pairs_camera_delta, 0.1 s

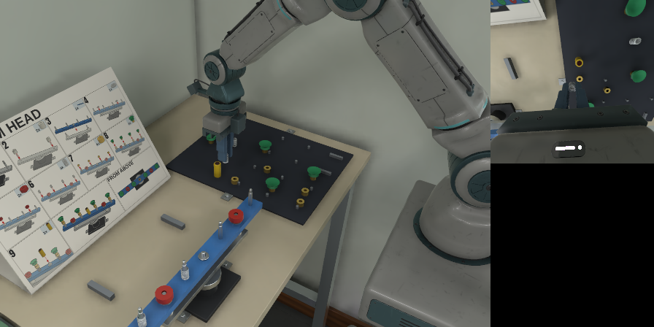R -47 -23 1096, -2 80 60, 51 -51 69, 12. Base. Camera 738, 2 -80 -60

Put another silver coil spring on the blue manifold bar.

position x=+0 y=+18 z=-59 rotation rx=-0.2 ry=+0.1 rz=-0.2 grip=-12 | base forward=+0 left=+0 turn_left=+0.0
